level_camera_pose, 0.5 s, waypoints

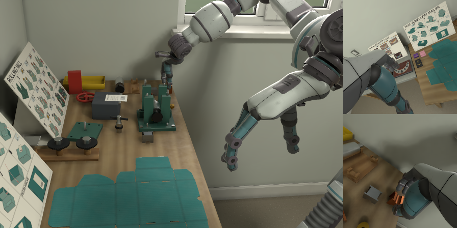R 18 704 1659, 0 100 0, -20 0 98, 42, tips 21 27 153, 33 89 154, 9 89 155. L 195 386 596, 0 100 0, 94 0 34, 119, tips 21 13 152, 30 -130 154, 6 -130 154. Base. Camera 758, 2 47 88, 100 -5 0
R505676665500600500480500598042t500500500i500500500m500500500 L549597399500600500594500534119t500500500i500500500m500500500 B500500500

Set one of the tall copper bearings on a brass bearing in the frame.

R505679665500600500480500598042
